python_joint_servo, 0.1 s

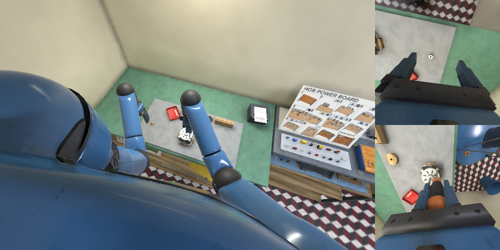R joints -48 31 79 0 -111 -54, 434 177 228, 0 0 -100, -98 -21 0, 30. L joints 40 11 99 0 -109 -34, 400 480 164, 0 0 -100, -10 99 0, 94. Torso joints 803. Base. Head 25 60. Camera 91 29 912, 45 21 -87, 43 -90 0
right.servo_j([-0.838, 0.541, 1.386, -0.003, -1.929, -0.949])
right.gripper.move(0.030)
left.servo_j([0.690, 0.186, 1.722, -0.002, -1.909, -0.589])
left.gripper.move(0.094)
torso.move(0.803)
base.move(0.000, 0.000, 0.000)
head.move(0.441, 1.053)

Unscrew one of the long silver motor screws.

right.servo_j([-0.840, 0.541, 1.387, -0.001, -1.932, -0.449])
right.gripper.move(0.024)
head.move(0.438, 1.053)
